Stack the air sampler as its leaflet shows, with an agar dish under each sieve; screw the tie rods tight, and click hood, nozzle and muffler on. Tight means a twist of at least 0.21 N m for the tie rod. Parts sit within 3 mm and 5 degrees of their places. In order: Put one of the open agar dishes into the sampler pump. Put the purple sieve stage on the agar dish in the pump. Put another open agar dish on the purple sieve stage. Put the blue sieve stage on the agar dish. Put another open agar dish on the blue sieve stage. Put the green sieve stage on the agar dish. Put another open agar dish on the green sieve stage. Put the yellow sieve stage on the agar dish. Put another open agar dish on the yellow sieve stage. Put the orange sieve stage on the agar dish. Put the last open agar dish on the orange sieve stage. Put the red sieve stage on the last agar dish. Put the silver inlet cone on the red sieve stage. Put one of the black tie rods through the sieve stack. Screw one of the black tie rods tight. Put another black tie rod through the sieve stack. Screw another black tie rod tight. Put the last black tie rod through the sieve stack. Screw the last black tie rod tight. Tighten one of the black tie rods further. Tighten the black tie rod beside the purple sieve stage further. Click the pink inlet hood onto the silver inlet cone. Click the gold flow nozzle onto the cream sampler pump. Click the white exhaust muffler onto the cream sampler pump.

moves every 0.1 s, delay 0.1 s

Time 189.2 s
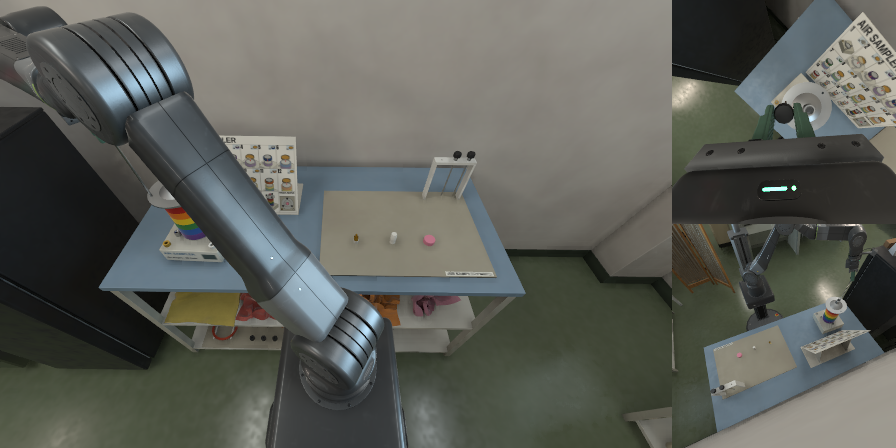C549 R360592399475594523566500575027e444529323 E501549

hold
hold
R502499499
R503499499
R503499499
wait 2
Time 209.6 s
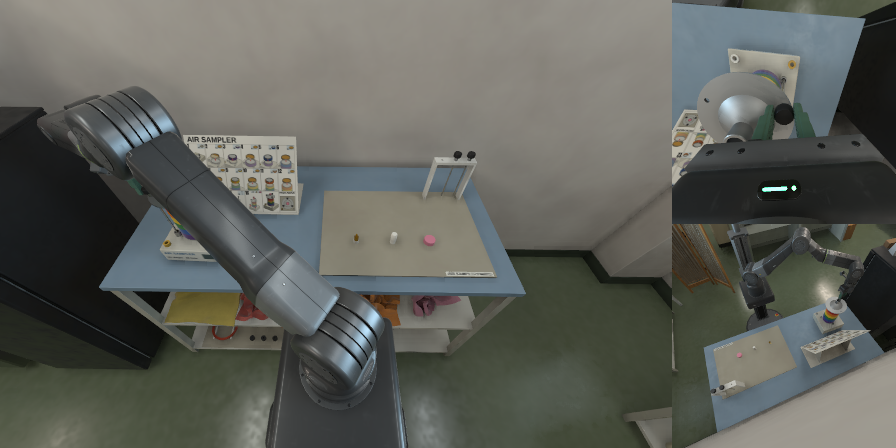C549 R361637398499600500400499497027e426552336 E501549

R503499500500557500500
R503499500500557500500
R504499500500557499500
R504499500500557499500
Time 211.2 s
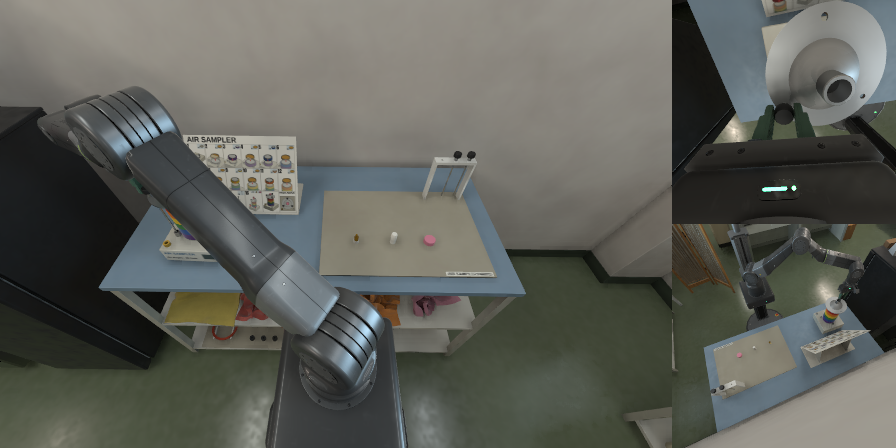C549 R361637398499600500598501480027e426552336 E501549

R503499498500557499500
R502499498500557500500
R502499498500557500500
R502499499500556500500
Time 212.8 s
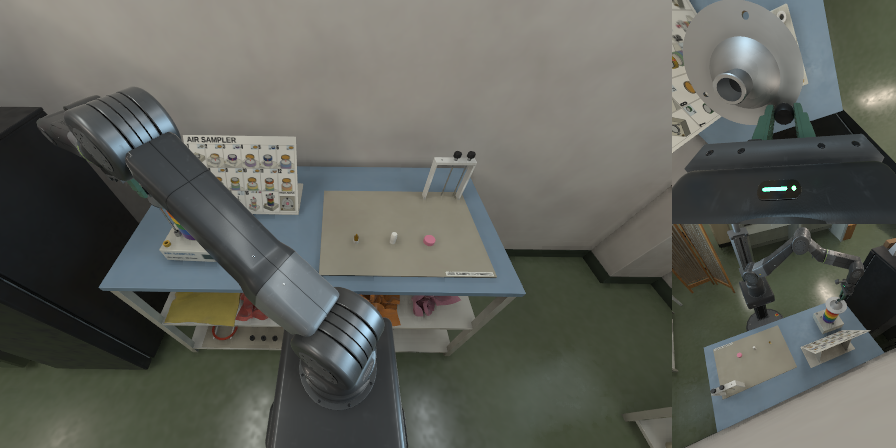C549 R361637398500600500476500403027e426552336 E501549

R501499499500442500500
R501499499500443500500
R501499499500443500500
R501499499500443500500
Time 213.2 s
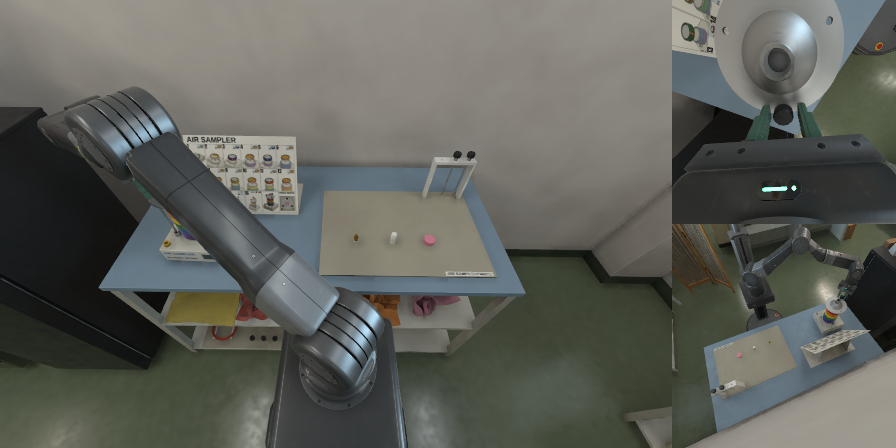C549 R361637398500600500556500417038e426552336 E501549

R501499499500444500500
R501499499500444500500
R501498499500443500500
R501498499500443500500
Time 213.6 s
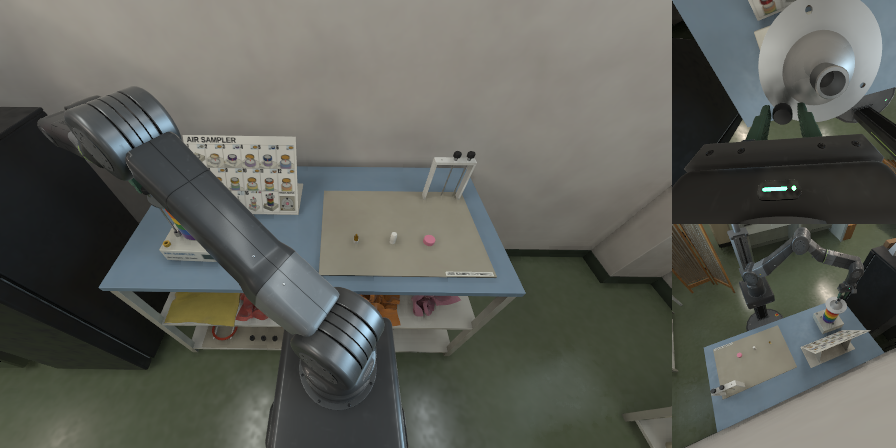C549 R361637398500600500599500487038e426552336 E501549

R501499499500443500500
R501499499500443500500
R501499499500443500500
R501499499500444500500
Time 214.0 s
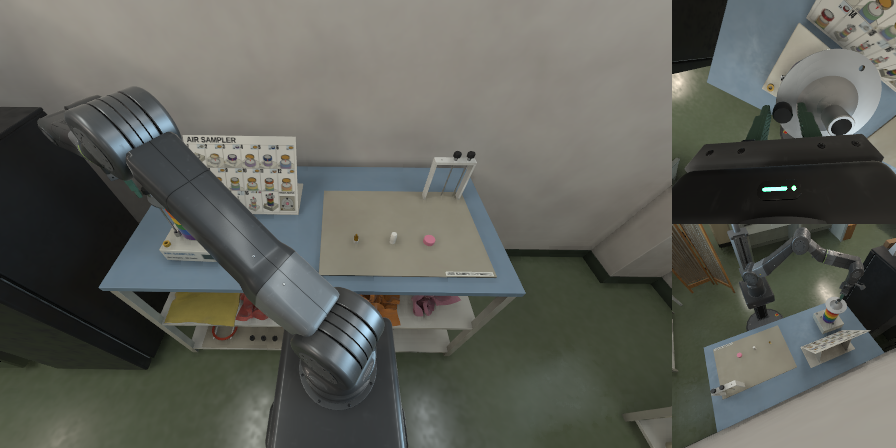C549 R361637398500600500575500566038e426552336 E501549

R501499499500444500500
R501499499500443500500
R501499499501443500500
R501499499501443500500
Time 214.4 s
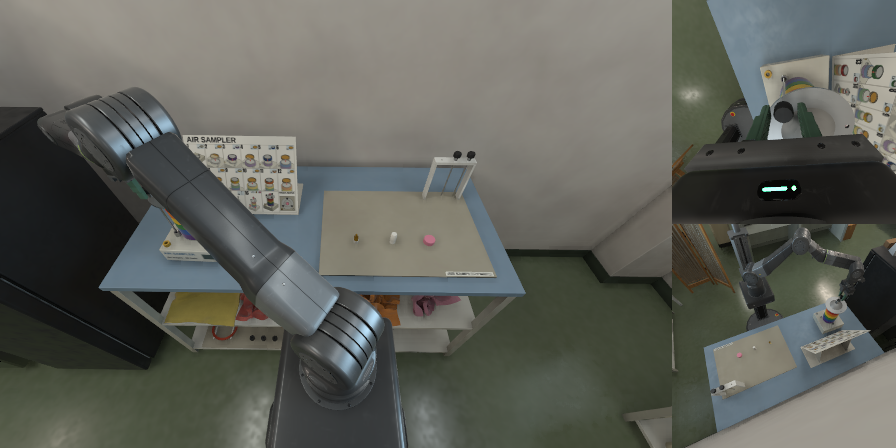C549 R361637398500600500501500600038e426552336 E501549

R501498499500443500500
R501499499500443500500
R501499499500444500500
R501499499500444500500
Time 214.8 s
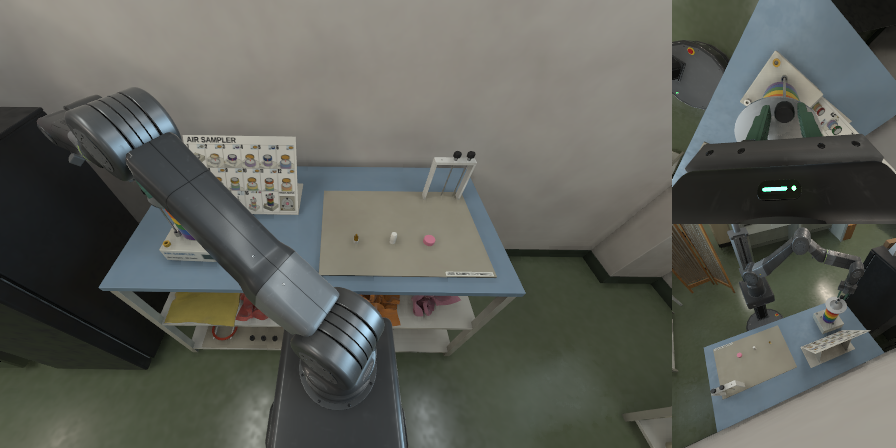C549 R361637398500600500426500567038e426552336 E501549

R501499499500443500500
R501499499500443500500
R501499499500443501500
R501499499500443501500
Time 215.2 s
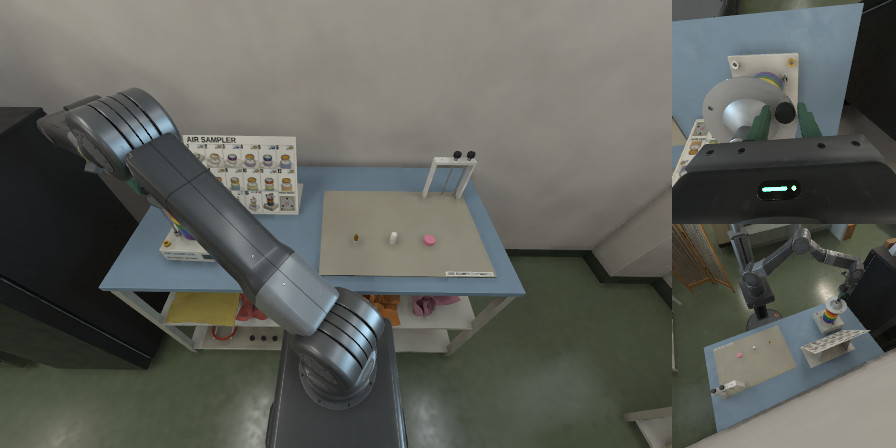C549 R361637398501600500401501489038e426552336 E501549

R502499499500447500500
R501498499500467500500
R501499499500488500500
R501499499
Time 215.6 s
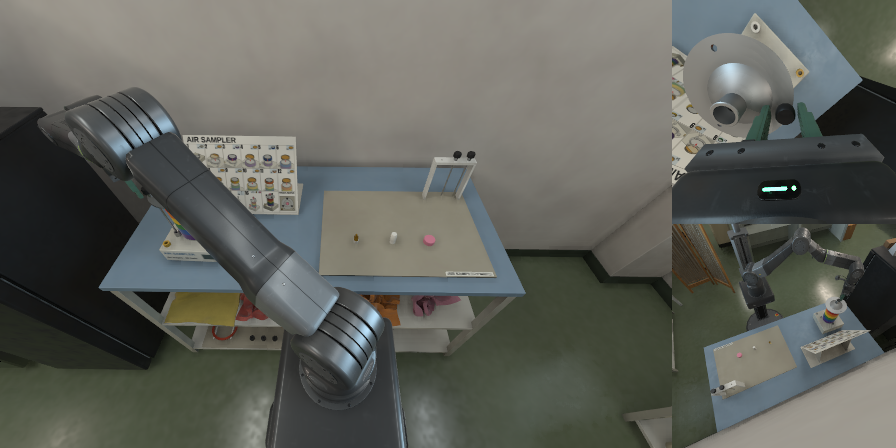C549 R361637398500600500431500428038e426552336 E501549

hold
R501499499500501500486
R501499499500502500500
R501499499500507500500
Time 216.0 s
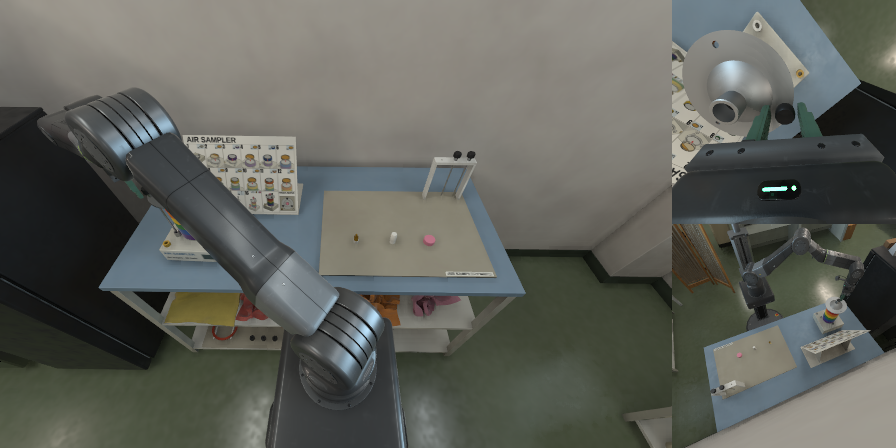C549 R361637398500600500432500427038e426552336 E501549

R501499499500526500500
R502499500501546500500
R502499500501555500500
R502499500500557500496
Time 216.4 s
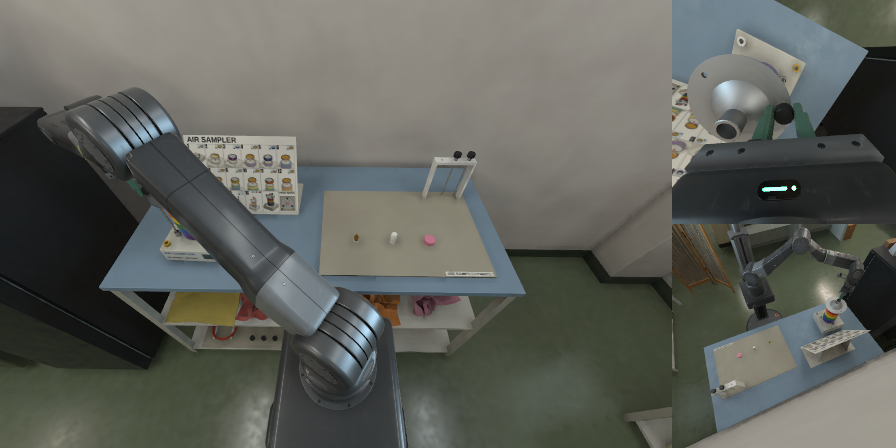C549 R361637398500600500406500465027e426552336 E501549

R503499500500557500500
R503499500500557500500
R503499500500557500500
R503499500500557499500
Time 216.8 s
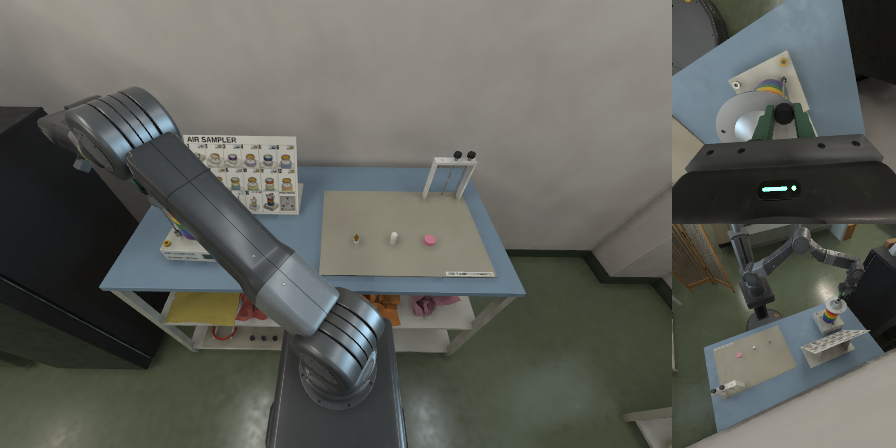C549 R361637398499600500412500547027e426552336 E501549

R503499500500557499500
R503499500500558499500
R503499499500558500500
R504499499500557500500
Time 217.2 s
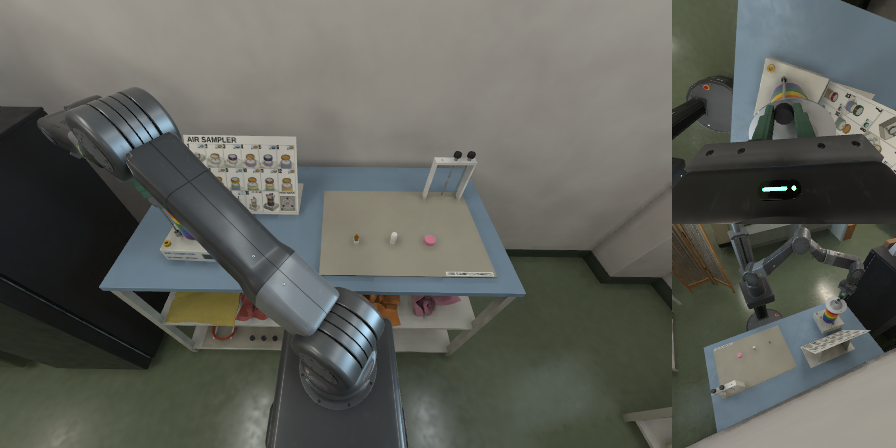C549 R361637398500600500477500597027e426552336 E501549

R504499499500557499500
R504499499499557499500
R503499499500557500500
R503499499500557500500
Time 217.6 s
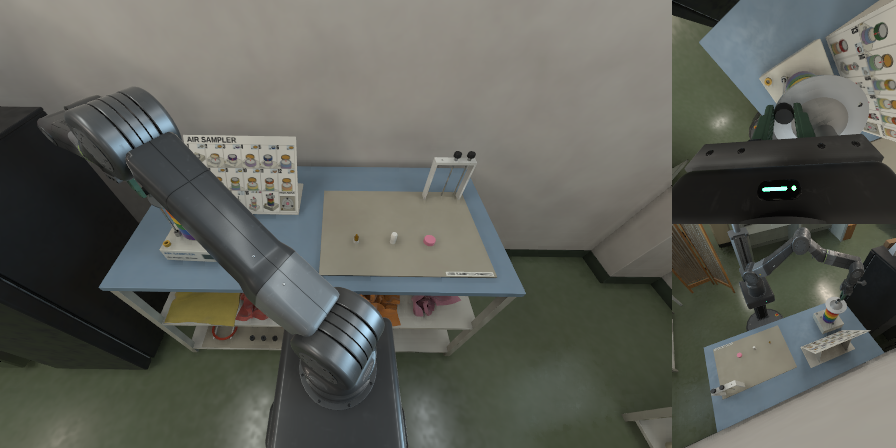C549 R361637398500600500557500582027e426552336 E501549

R503499499500557499500
R503499499499557499500
R503499499499557500500
R503499499500557500500
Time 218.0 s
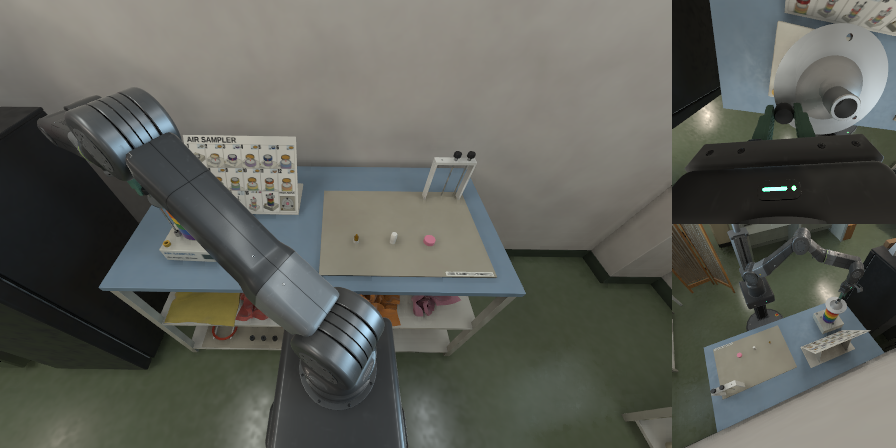C549 R361637398500600500599500512027e426552336 E501549

R503499499500557500500
R503499499500557500500
R503499499500557500500
R503499499500558500500
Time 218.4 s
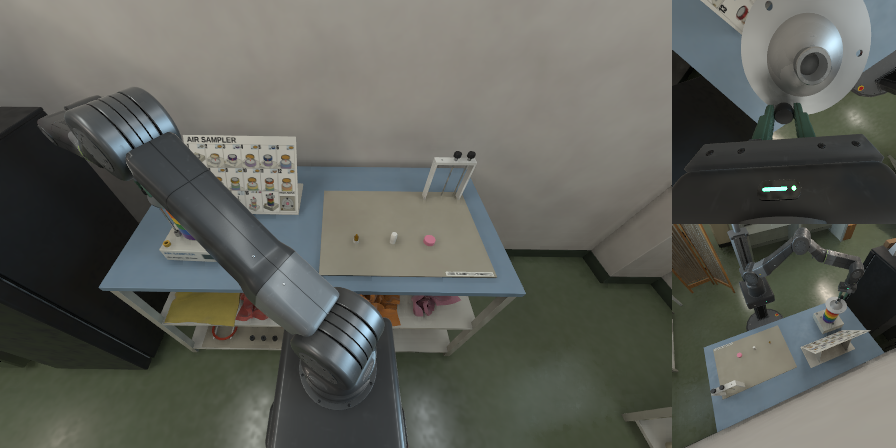C549 R361637398500600500575500434027e426552336 E501549

R503499499500558500500
R503499499500557500500
R503499499500557499500
R503499499500553499500
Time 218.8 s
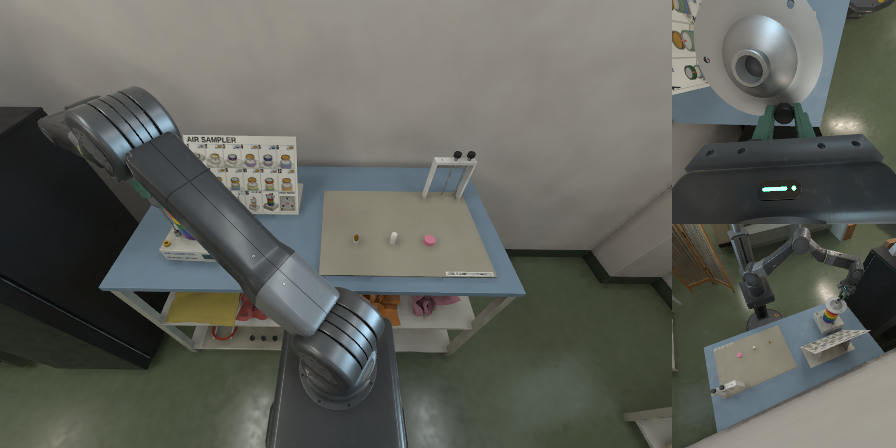C549 R361637398499600500500500400027e426552336 E501549

R503499499500534500500
hold
hold
hold
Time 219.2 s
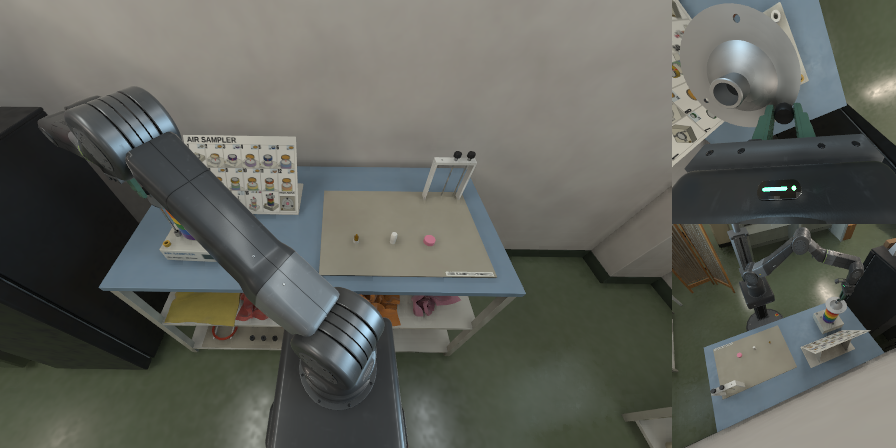C549 R361637398499600500461500408027e426552336 E501549

R501499499500500500500
hold
hold
hold
R501499499500500500515
R501499499500500500511
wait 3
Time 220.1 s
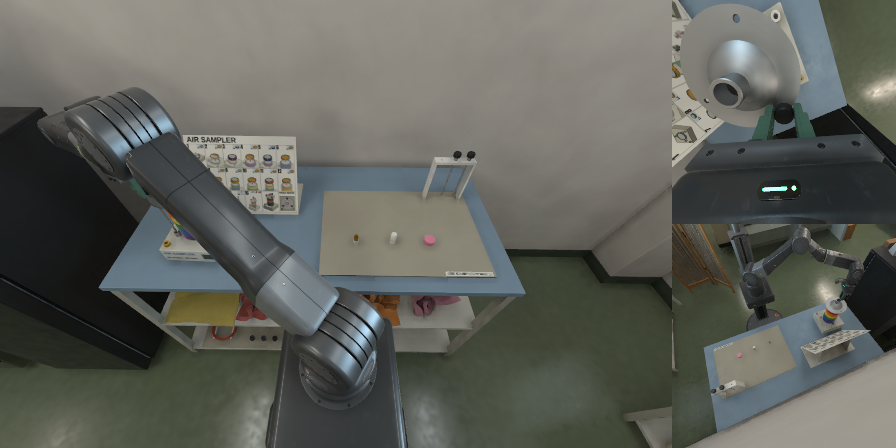C549 R361637398499600500460500408033e426552336 E501549

hold
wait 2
R502488499
R504476500500499499500
R509463501500497499500
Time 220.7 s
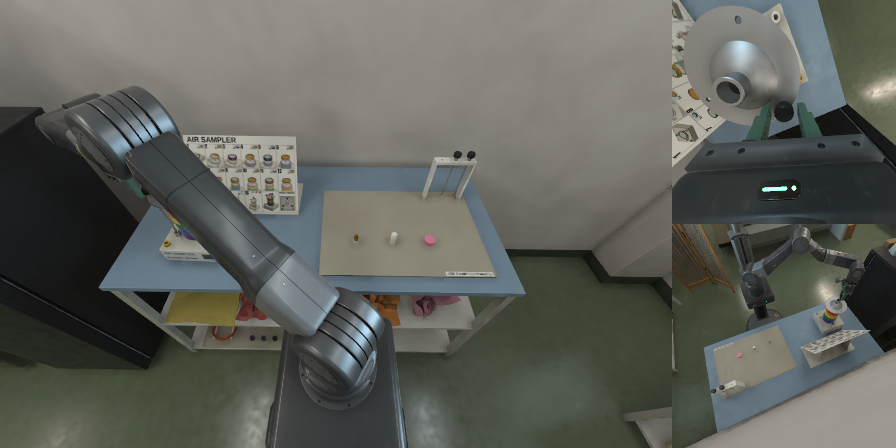C549 R361634398500600500461500408038e426552336 E501549

R516458502499494498500
R529459505499492497500
R540468508499491497500
R548480510499492497500
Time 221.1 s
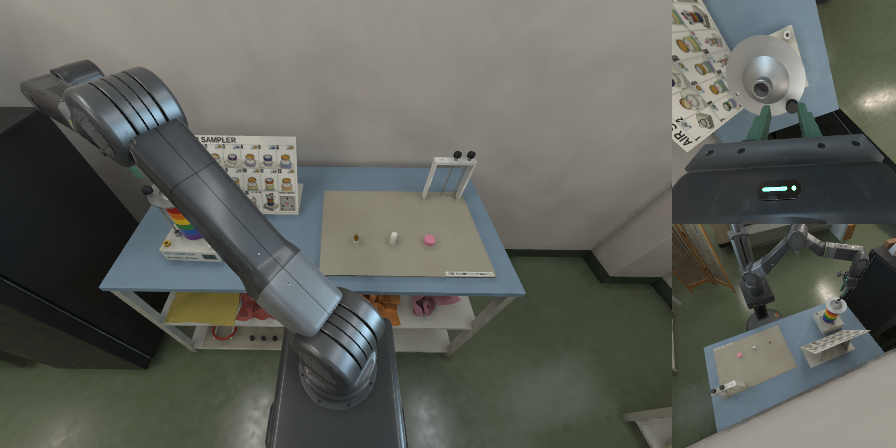C549 R370618400503600499469500405038e432545335 E501549

R552489511499492497500
R554497512499491496500
R554501512499491496500
R553504512500492497500
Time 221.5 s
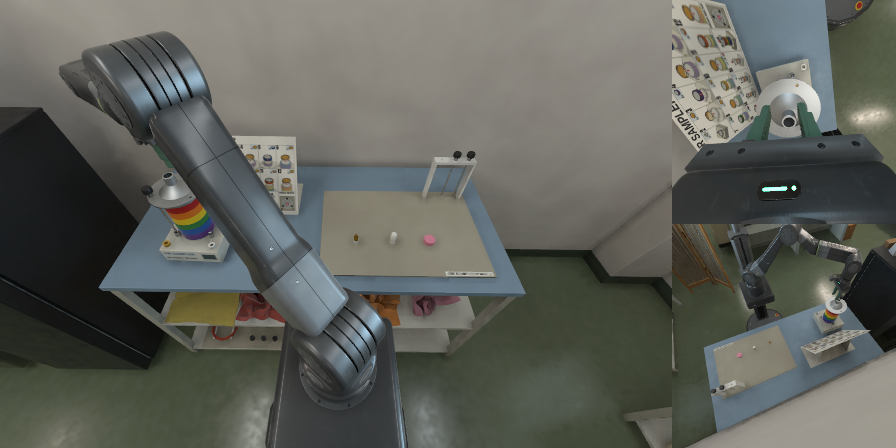C549 R392614405508600498482500402038e443536336 E501549

R553504512500492497500
R554504512500492497500
R554505512500492496500
R554505512500492496500
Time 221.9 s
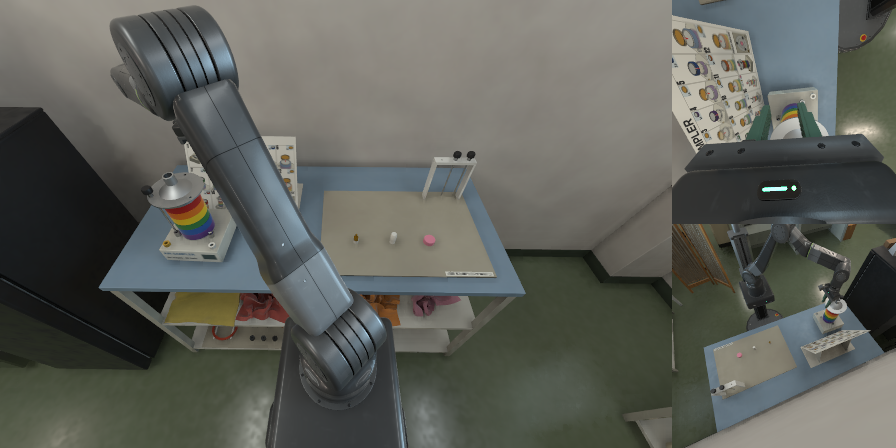C549 R414617411512599499494500400038e453530337 E501549

R553505512500492497500
R553504512500491497500
R553504512501491497500
R553505512501492496500
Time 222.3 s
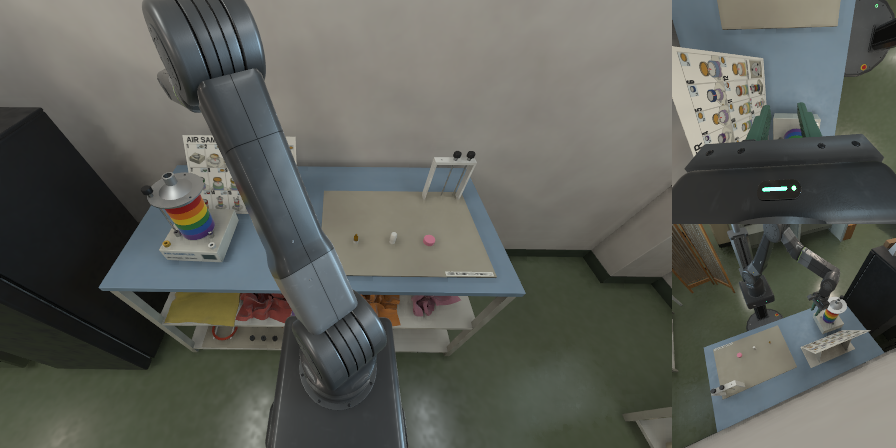C549 R437619416517599501507500400038e462527338 E501549

R554505512501492496500
R554505512500492497500
R553504512501492497500
R553504512501492497500
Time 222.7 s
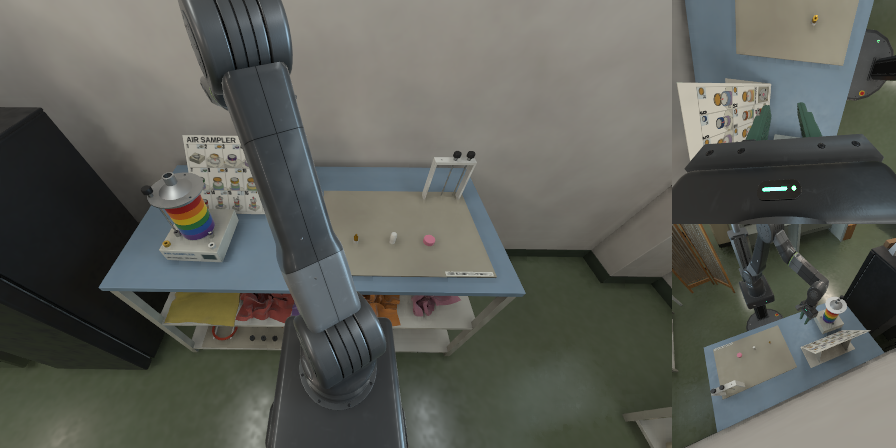C549 R459622422521598504519500402038e471525340 E501549

R553505511501491497500
R553505512501491496500
R553505513501492496500
R553505513501492497500
